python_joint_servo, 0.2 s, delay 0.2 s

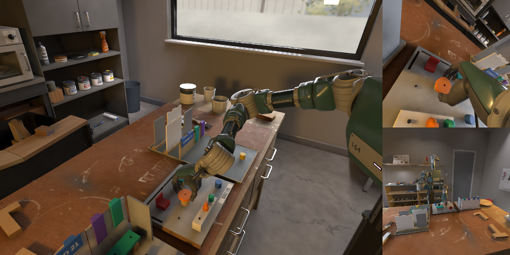R joints 63 37 -86 105 30 -96 109, 538 -124 73, 1 -1 -100, 77 -64 1, 43, tips 15 19 124, 23 77 125, 6 77 125, -10 43 56, -22 42 51. Torso joints 799. Base. Camera 536 458 656, -2 -87 -49, -100 1 2
arm.servo_j([1.094, 0.648, -1.498, 1.841, 0.525, -1.684, 1.896])
arm.gripper.move(0.043)
arm.move_thumb(0.015, 0.019, 0.124)
arm.move_index(0.023, 0.077, 0.125)
arm.move_middle(0.006, 0.077, 0.125)
arm.move_ring(-0.010, 0.043, 0.056)
arm.move_little(-0.022, 0.042, 0.051)
torso.move(0.799)
base.move(0.000, 0.000, 0.000)

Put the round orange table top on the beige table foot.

arm.servo_j([1.088, 0.634, -1.500, 1.808, 0.539, -1.682, 1.876])
arm.gripper.move(0.028)
arm.move_thumb(0.016, 0.031, 0.122)
arm.move_index(0.023, 0.071, 0.124)
arm.move_middle(0.006, 0.071, 0.124)
arm.move_ring(-0.011, 0.043, 0.056)
